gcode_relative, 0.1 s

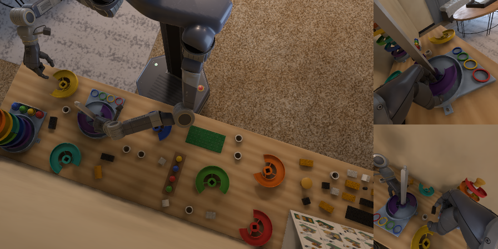R 432 -332 1029, 2 27 -96, 97 24 9, 28, tips 15 17 124, 15 76 126, 6 44 74, -10 40 66, -21 39 60. L 486 -78 770, -17 -6 -98, -22 97 -2, 21, tips 15 -22 124, 15 -70 125, 6 -45 63, -10 -43 56, -22 -42 51. Base. Camera 579 442 2250, -19 -11 -98, -49 87 0

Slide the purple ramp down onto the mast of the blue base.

T1 G91 G1 X0.0 Y0.0 Z0.0 A0.0 B0.0 C0.0 S28.1
T2 G91 G1 X0.0 Y0.0 Z0.0 A0.0 B0.0 C0.0 S5.2
